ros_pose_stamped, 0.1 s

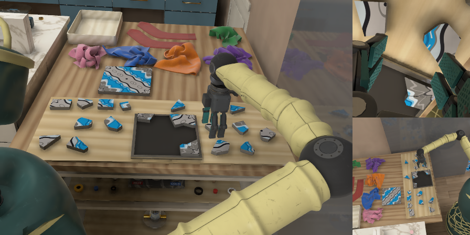R 746 -53 898, -2 1 -100, -62 -79 1, 72. Base. Camera -63 -492 1615, 64 47 -60, 63 -77 6
pose: {position: {x: 0.7462, y: -0.0530, z: 0.8980}, orientation: {x: 0.946, y: -0.325, z: -0.009, w: 0.000}}
gripper: {position: 0.0718}
base: {forward: 0.0000, left: 0.0000, turn_left: 0.000}

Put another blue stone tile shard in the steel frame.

pose: {position: {x: 0.8040, y: -0.0742, z: 0.8977}, orientation: {x: 0.959, y: -0.284, z: -0.005, w: 0.001}}
